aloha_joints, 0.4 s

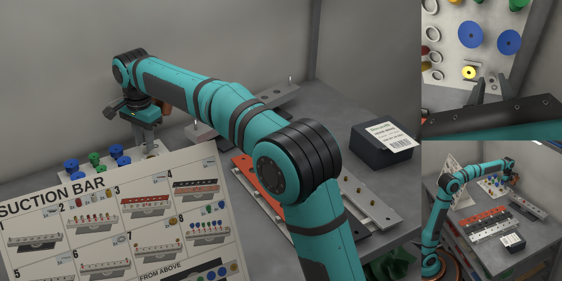R joints 3 22 77 0 81 75, 881 -40 40, 0 0 -100, 98 21 0, 30. Base. Camera -109 515 849, 64 -50 -59, -64 -76 -4
[0.048, 0.393, 1.339, 0.000, 1.408, 1.314, 0.27, 0.000, 0.000, 0.000]

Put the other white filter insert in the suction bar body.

[0.048, 0.390, 1.314, 0.001, 1.436, 1.314, 0.00, 0.000, 0.000, 0.000]
